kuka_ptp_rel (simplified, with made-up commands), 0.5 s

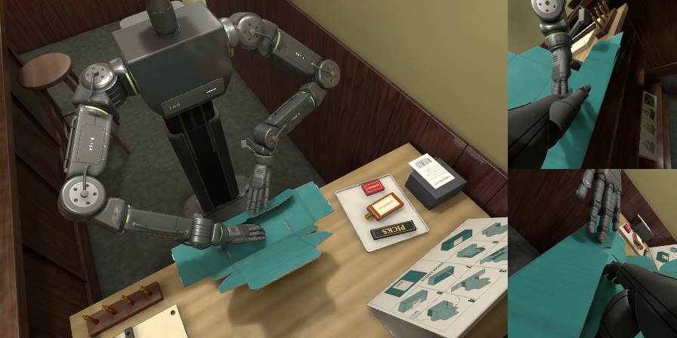R joints 77 33 -122 93 101 -16 -43, 453 -60 848, 9 1 -100, 7 100 2, 81, tips 14 -32 89, 18 109 90, 3 111 91, -11 111 88, -26 105 69. L joints 24 49 -72 128 14 -53 36, 335 69 874, 4 -4 -100, -70 71 -6, 24, tips 47 -87 63, 22 -118 85, 4 -129 86, -10 -119 86, -34 -105 70. Torso joints 820. Base. Camera 887 -135 1818, -55 20 -81, 47 88 -10

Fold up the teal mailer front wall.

R: PTP_REL {A1 0.19, A2 -0.01, A3 -0.24, A4 0.21, A5 -0.29, A6 0.18, A7 0.41}
R: SET_thumb({thumb_x -1.0, thumb_y 0.1, thumb_z -0.1})
R: SET_index({index_x -0.6, index_y 1.1, index_z 0.0})
R: SET_middle({middle_x -1.3, middle_y -1.1, middle_z 0.2})
L: PTP_REL {A1 -15.24, A2 15.12, A3 2.28, A4 10.61, A5 -18.29, A6 10.63, A7 9.67}
L: GRIP(23.4)
L: SET_index({index_x -0.1, index_y -1.4, index_z -1.4})
L: SET_ring({ring_x -3.7, ring_y -2.4, ring_z -5.6})
L: SET_little({little_x 0.4, little_y 2.1, little_z 1.7})
